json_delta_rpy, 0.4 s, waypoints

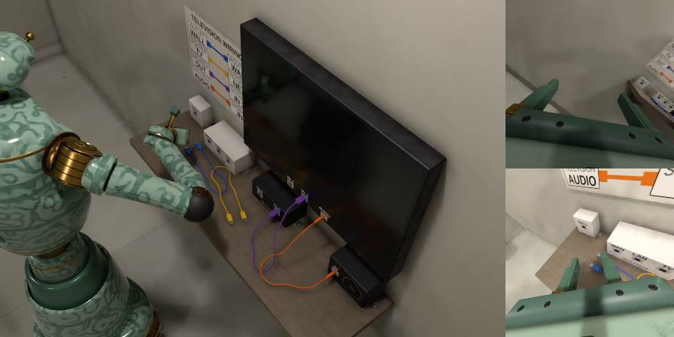R 489 -174 948, 75 31 -59, 39 -92 0, 39. L 215 418 798, 99 -10 -7, -6 -92 38, 110. Base. Camera -383 -1091 2169, 54 38 -75, 57 -82 -1

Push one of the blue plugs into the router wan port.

{"right": {"position": {"x": 18.2, "y": -59.2, "z": -71.9}, "rotation": {"roll": 0.6, "pitch": -1.4, "yaw": 15.0}, "grip": 0.29}, "base": {"forward": 0.0, "left": 0.1, "turn_left": 0.0}}
